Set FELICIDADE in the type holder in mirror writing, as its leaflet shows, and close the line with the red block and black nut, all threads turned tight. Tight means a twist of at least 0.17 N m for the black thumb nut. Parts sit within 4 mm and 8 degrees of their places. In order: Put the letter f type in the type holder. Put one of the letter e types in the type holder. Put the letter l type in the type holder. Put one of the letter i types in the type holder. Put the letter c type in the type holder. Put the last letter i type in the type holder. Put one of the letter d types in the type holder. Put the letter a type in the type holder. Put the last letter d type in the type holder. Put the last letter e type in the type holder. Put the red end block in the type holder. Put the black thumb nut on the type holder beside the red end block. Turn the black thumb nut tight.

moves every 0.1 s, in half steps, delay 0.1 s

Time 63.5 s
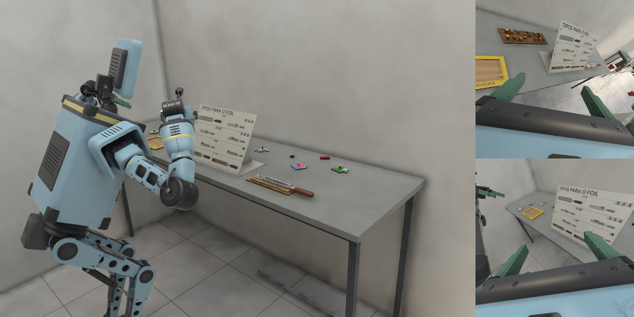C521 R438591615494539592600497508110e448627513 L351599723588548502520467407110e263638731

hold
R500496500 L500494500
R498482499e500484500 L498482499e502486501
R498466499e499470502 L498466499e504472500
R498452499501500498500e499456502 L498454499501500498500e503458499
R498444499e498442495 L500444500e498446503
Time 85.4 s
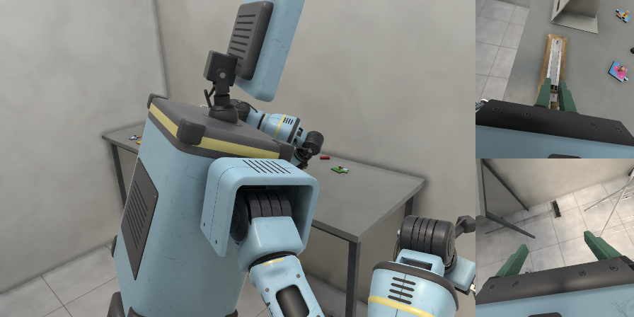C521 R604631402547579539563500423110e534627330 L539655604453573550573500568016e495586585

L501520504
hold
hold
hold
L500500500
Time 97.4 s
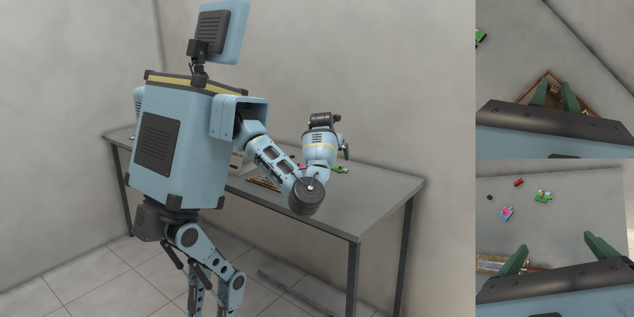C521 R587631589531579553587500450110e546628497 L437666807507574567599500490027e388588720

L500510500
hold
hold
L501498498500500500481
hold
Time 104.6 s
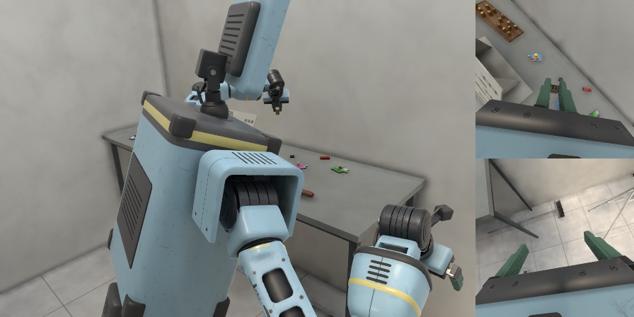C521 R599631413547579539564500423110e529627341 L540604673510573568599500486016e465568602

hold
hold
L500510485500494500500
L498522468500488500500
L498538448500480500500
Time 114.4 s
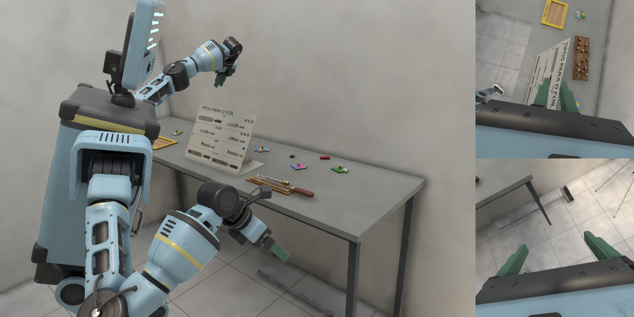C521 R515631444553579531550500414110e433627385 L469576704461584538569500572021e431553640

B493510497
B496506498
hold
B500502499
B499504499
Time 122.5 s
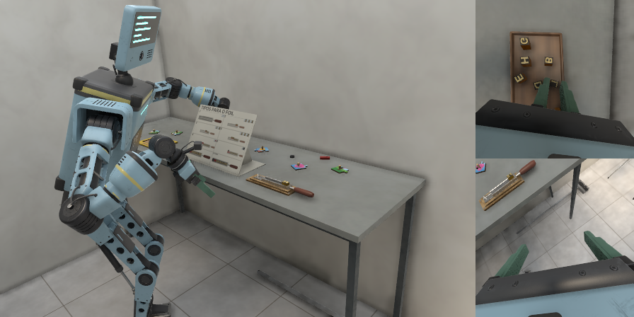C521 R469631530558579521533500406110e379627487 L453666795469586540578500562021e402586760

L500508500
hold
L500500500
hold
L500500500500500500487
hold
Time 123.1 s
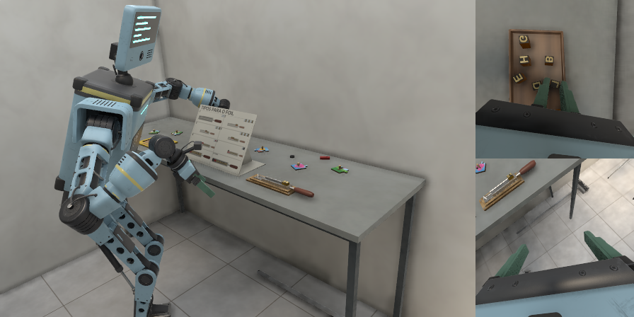C521 R469631530558579521533500406110e379627487 L453667795469587539578500562021e402586760

hold
hold
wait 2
L500482500
L502462500500502500500
L508434495500506500500
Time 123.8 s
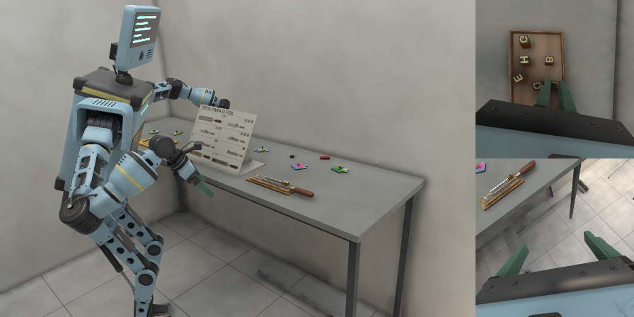C521 R470631531558579520533500406110e379627487 L453665795469587539578500562016e401585760

L515416491500510500500
L527408483500518500500e490462503
L538408476500526500500
L547410469500534500500
L551414467500536500500
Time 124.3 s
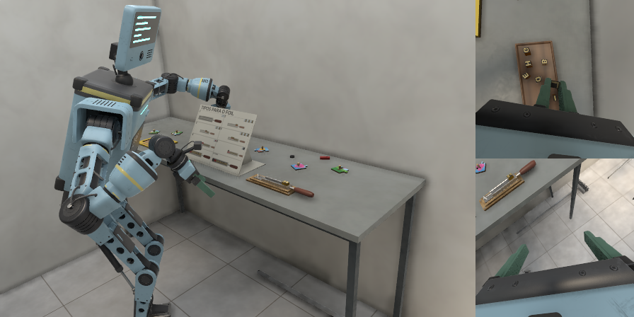C521 R469631531558579520533500406110e379627487 L460642791476587544588500548016e398576761

L551416469502536502500
L553416469502538500500
L553418467500538500500
L553416467500536500500
L549420469500534500500e519466484
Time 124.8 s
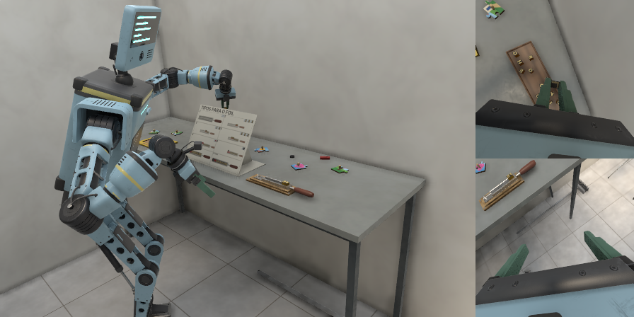C521 R469631531558579520533500406110e379627487 L474620782492587549599500515016e402569759

L548424471500534500500e519466484
L536442479500526500500e511472487
L525462484500518500500e509484491
L513480493
hold
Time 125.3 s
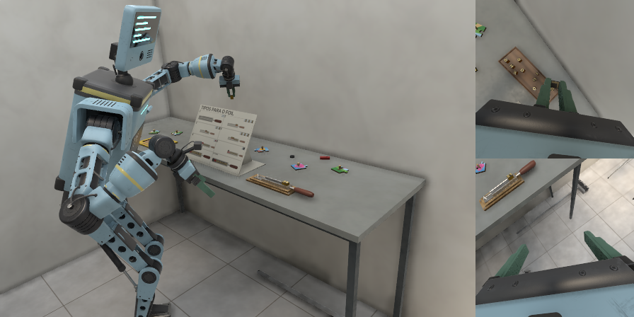C521 R469631530558579520533500406110e379627487 L484604776504587550600500491016e405563756

hold
hold
B500499500
B500495500
B501489500
B502484500
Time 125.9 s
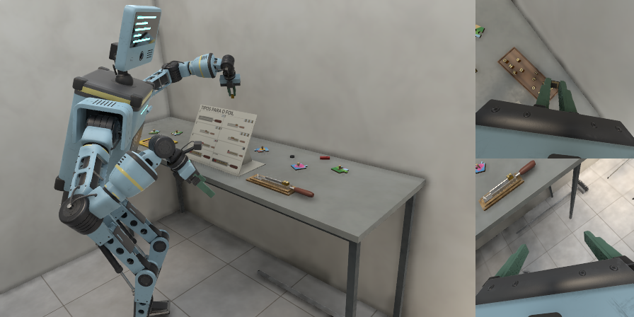C521 R470631529558579520533500406110e379627485 L485604774504587550600500492016e406563753

B502479501
B502474501
B502471501
B503468501
B503465501
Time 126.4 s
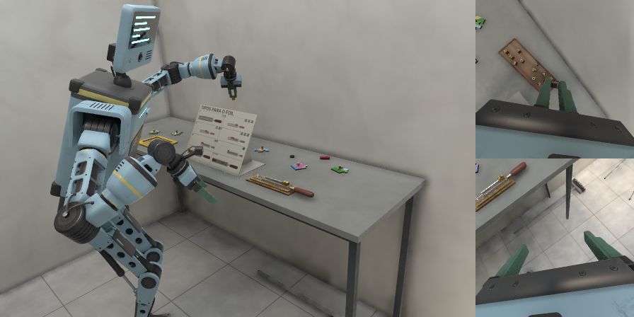C521 R472631515558579521534500406110e382627471 L486604761504587550600500492016e408563740

B503464501
B503464501
B504463501
B503464501
L500500500500502500500 B503467501
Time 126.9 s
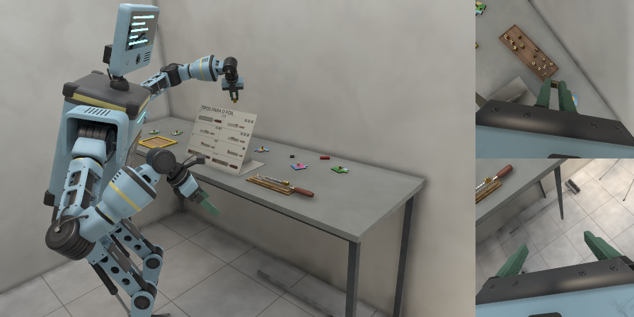C521 R476631496558579521534500406110e386627452 L489604741504587550600500492016e411563720

B503469501
B503473500
B502476500
B501481501
B501486501
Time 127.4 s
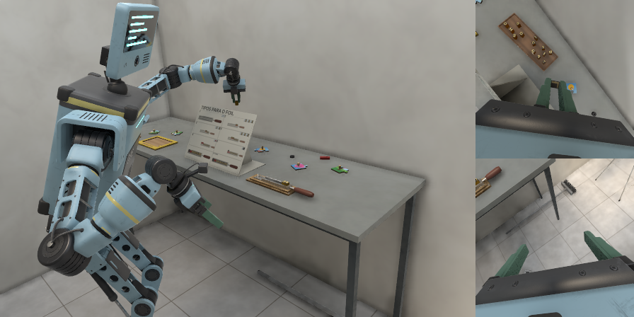C521 R479631482557579521534500406110e389627438 L491604728504587550600500492016e412563707

B501492500
hold
hold
hold
L500500500
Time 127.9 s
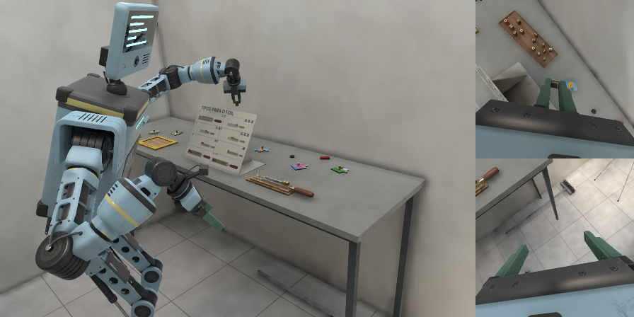C521 R479631481558579521534500406110e389627436 L492604726504587550600500492016e413563705

hold
hold
hold
hold
L509494491500506500500
L522488480500514500500
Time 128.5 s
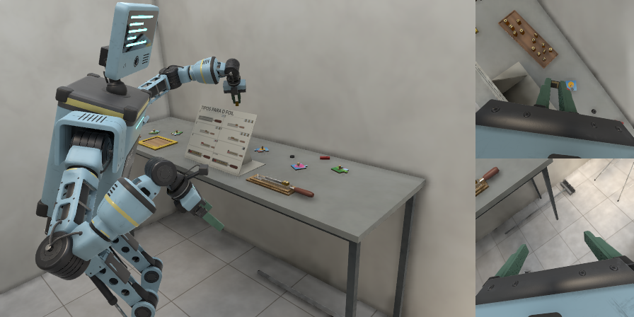C521 R479631480558579521534500406110e389627436 L492604726504587550600500491016e413563705

L540482469500524500500
L551478458500530500500
L554476451500534500500
L556478447500538498500
L556480445500540498500
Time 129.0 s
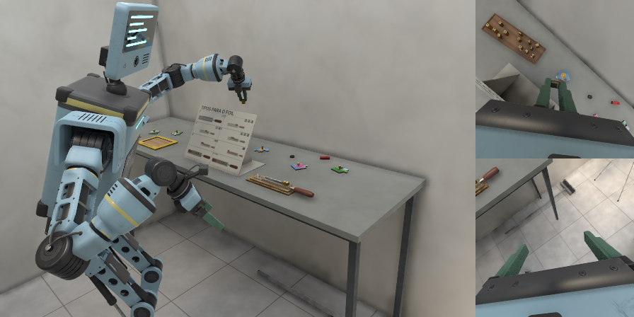C521 R479631480557579521534500406110e389627436 L504599716516587547594500467016e419560700

L553482443500538500500
L551486442500538500500
L549490442500538500500
L545492442500538500500
L543494438500538498500e519492482
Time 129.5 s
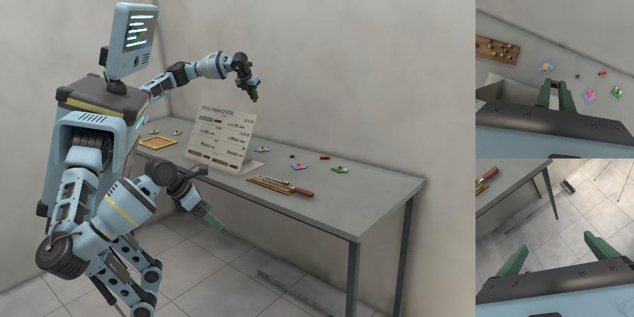C521 R479631480557579521534500406110e389627436 L518595700532587538576500436016e426559695

L539500437500538498500e517494485
L537504435500538500500e517500485
L534508431500538500500e521504484
L530516431500538500500e519506486
L528518427498538498500
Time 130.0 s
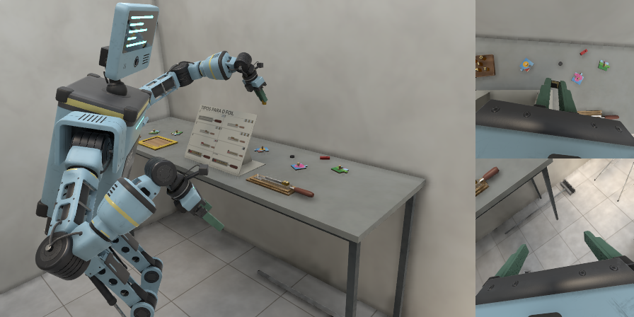C521 R479631480558579521534500406110e389627436 L528596683543586525549501413016e431559691

L524524428498538500500
L520530426500538500500
L518532422500538500500
L516536424500538500500
L516540424500538500500
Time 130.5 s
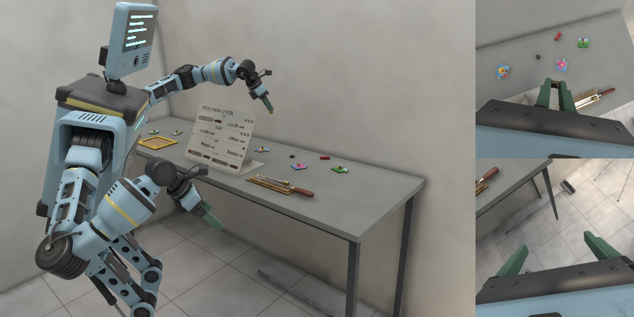C521 R479631480557579521534500406110e389627436 L534603663549587508516500401016e436563687

L514544423500538498500
L512550423498538498500
L510554423498538500500e521526482
L508560423500538500500e522524478
L504564423500538500500
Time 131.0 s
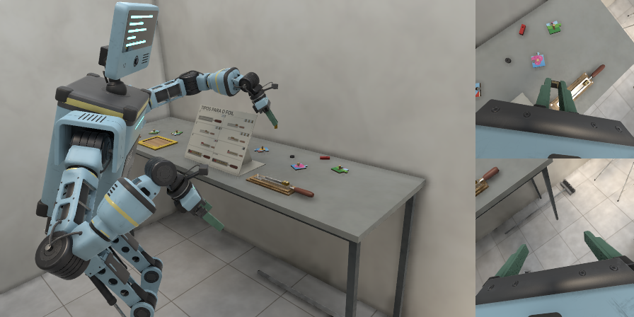C521 R479631480557579521534500406110e389627436 L537617642549587490480500402016e442570682

L502568424500536500500
L500576426500536500500
L498578426498536500500
L498578428498534500500
L496576430500532500500
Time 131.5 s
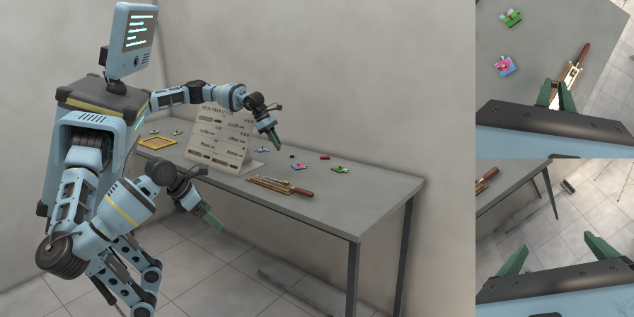C521 R479631480557579521534500406110e389627436 L537636622543587474449500414016e448581674

L497568442500528498500
L498558452498524498500
L497550464498518500500
L498548472500512500500
L498544482500508500500
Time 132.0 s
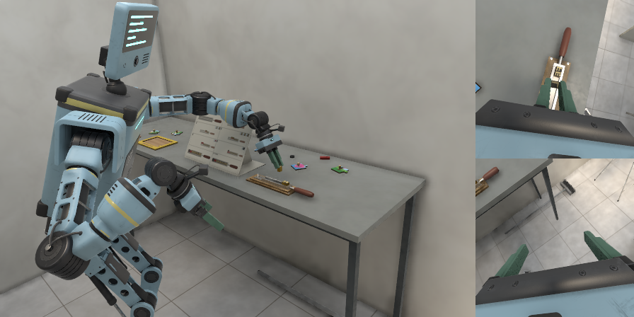C521 R479631480558579521534500406110e389627436 L536653608536586465431500427016e452592667

L499538490500506500500
L500520496
L500508498
hold
hold
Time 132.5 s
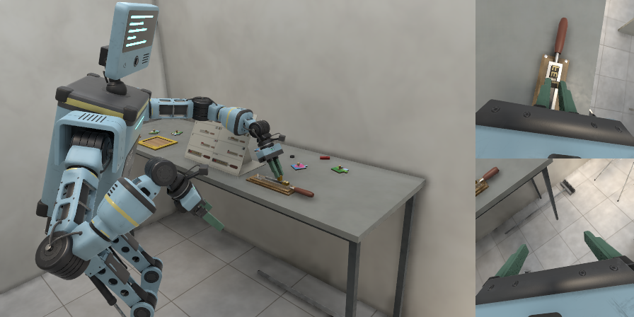C521 R479631480558579521534500406110e389627436 L536659606535586464429500430016e452595665

hold
L504502500
L506506499
L506510498500498500500
L508508497
L506510498
